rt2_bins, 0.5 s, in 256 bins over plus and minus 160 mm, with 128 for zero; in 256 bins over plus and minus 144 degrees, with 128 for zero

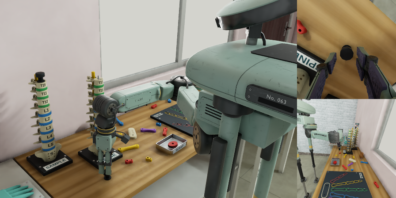R 552 179 58, 1 0 -100, -64 77 0, 43. Base. Camera -213 674 720, 68 -62 -39, -66 -75 3

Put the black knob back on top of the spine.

0 128 128 114 128 128 128 164 128 128 128
